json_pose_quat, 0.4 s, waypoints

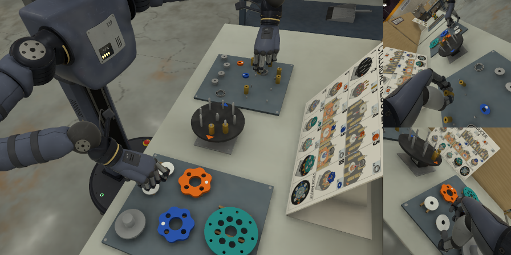R 448 -285 33, 0 0 -100, 90 43 0, 32, tips 15 15 108, 16 79 109, 6 43 75, -10 40 66, -22 39 60. L 547 231 87, 0 -1 -100, -25 97 -1, 6, tips 16 -36 124, 23 -56 125, 6 -58 126, -10 -41 57, -22 -42 52. Base. Camera 830 -571 707, -41 55 -73, 85 51 -9
{"right": {"position": [0.448, -0.285, 0.033], "rotation": [0.001, 0.536, 0.844, 0.000], "gripper": 0.032, "thumb": [0.015, 0.015, 0.108], "index": [0.016, 0.079, 0.109], "middle": [0.006, 0.043, 0.075], "ring": [-0.010, 0.040, 0.066], "little": [-0.022, 0.039, 0.060]}, "left": {"position": [0.547, 0.231, 0.087], "rotation": [0.000, -0.125, 0.992, -0.003], "gripper": 0.006, "thumb": [0.016, -0.036, 0.124], "index": [0.023, -0.056, 0.125], "middle": [0.006, -0.058, 0.126], "ring": [-0.010, -0.041, 0.057], "little": [-0.022, -0.042, 0.052]}, "base": [0.000, 0.000, 0.000]}

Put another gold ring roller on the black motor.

{"right": {"position": [0.449, -0.286, 0.033], "gripper": 0.031, "thumb": [0.015, 0.014, 0.108], "middle": [0.006, 0.044, 0.075], "ring": [-0.010, 0.041, 0.066], "little": [-0.021, 0.039, 0.060]}, "left": {"position": [0.531, 0.148, 0.127], "rotation": [-0.003, -0.089, 0.996, -0.010], "gripper": 0.000, "thumb": [0.017, -0.050, 0.119], "index": [0.023, -0.053, 0.124], "middle": [0.006, -0.049, 0.122], "little": [-0.021, -0.041, 0.052]}}
